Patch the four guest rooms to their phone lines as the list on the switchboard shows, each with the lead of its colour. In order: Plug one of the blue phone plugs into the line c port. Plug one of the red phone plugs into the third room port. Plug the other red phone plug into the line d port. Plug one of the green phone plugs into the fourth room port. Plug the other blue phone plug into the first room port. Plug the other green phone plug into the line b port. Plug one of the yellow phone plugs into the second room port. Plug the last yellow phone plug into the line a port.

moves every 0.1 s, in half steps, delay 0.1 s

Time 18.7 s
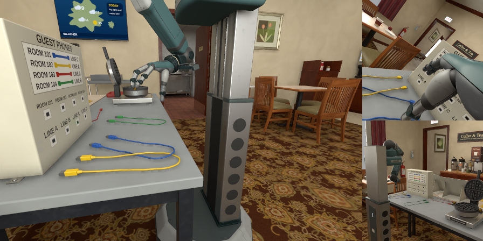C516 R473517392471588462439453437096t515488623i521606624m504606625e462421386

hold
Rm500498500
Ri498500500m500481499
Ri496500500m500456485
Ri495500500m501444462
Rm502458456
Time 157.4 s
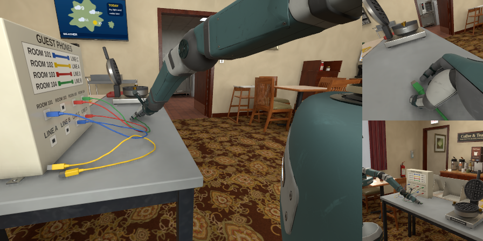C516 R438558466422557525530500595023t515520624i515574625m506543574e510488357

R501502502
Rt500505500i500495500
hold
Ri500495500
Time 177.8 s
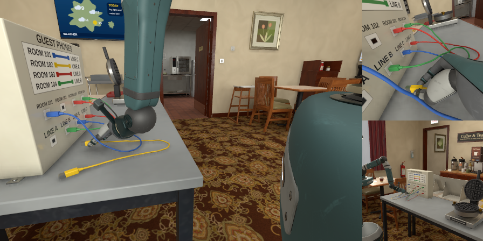C516 R428555374418557495495500600000t513535623i516555625m506545563e494442332

R493512497
hold
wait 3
Rt504521492i504479490m500500501
Rt503508497i501493496m500500502
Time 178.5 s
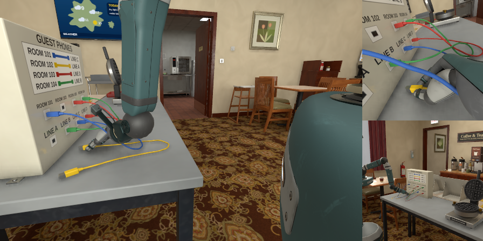C516 R427558373418557495494500600000t513535623i516555625m506545563e492445332

Rt502493500i499510500m500499506
Rt502487501i499516501m500499510
Rt502486501i499518501
Rt500491501i499511500
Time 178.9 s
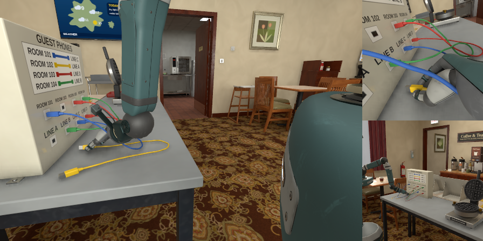C516 R427558373418557495494500600009t515530623i516563625m507544569e492445332

Rt500497500i500503500
Ri500499500m500500501
R498500501
R497502502
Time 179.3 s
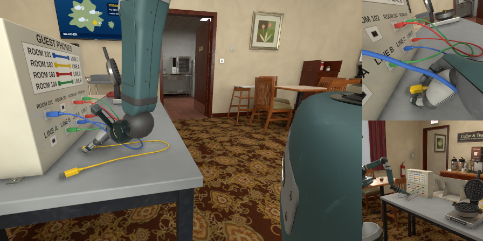C516 R427558373418557495494500600022t515521624i515573625m507544574e492445332

R496504501
hold
R497502499
Rt500504500i500495500
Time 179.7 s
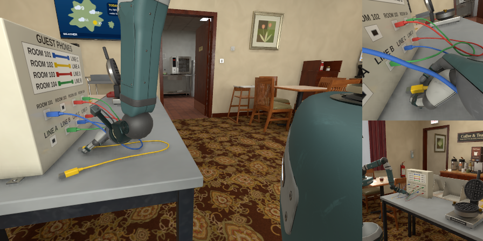C516 R426558374418557495494500600022t515521624i515572625m507544574e492446332

R500500500
Rt500504500i500495500
Rt500503500i500495500
Rt500503500i500495500
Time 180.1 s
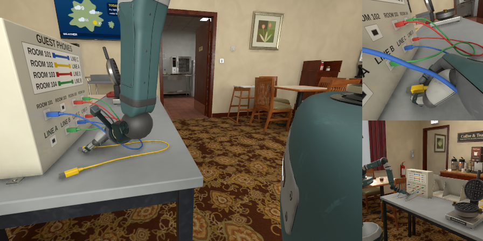C516 R426558374418557495494501600015t515525624i515567625m507544574e492446332

Rt500503500i500495500
Rt500503500i500495500
Rt500503500i501495500
Rt500504500i501494500
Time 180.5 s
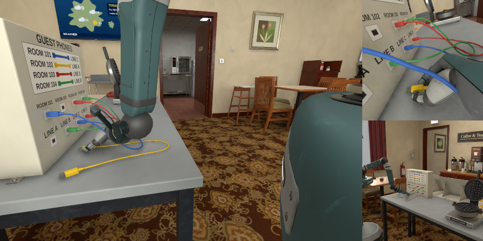C516 R426558374418557495494501600009t516528624i515561626m507544574e492446332

Rt500499500i501494500
Ri500494500
Rt500505499i501494498
Rt501517496i502485494m500500498
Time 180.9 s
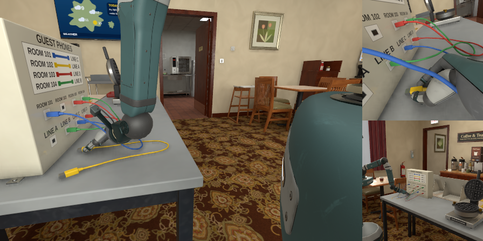C516 R426558374418557495494501600007t515528624i516556626m507544574e492446332

Rt502527492i504478489m500500497
Rt503528490i505476488m500500497
Rm500500497
Rm500500497
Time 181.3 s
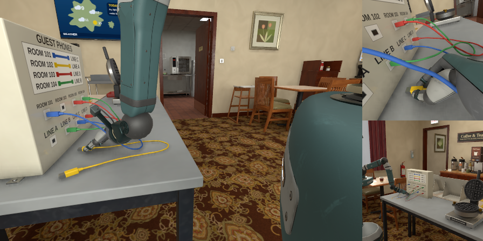C516 R426558374418557495494501600002t515531624i516554625m507544571e492446332

Rm500500497
Rm500500497
R503496501
R512478507m500500497
R519456511500504500500
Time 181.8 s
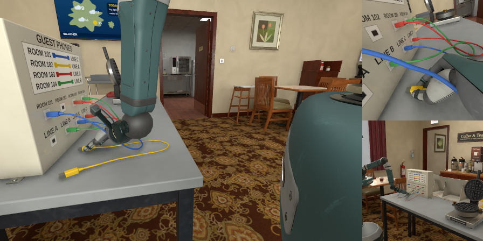C516 R427557374418557495494500600002t515532624i516554625m507544567e492446332

R522440515500504500500
R515432516500504500500t503527490i505475488m500501497
R507424517
R498418518500502500500
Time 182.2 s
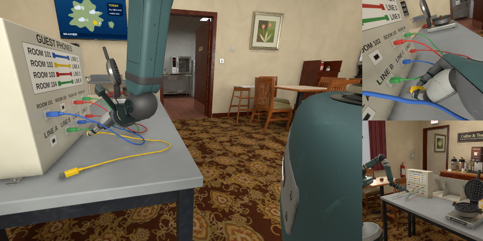C516 R430544377418557497497500600003t515532624i516554625m507545564e498435331

R490420518
R480428518
R466448513500498500500
R454468506500496500500
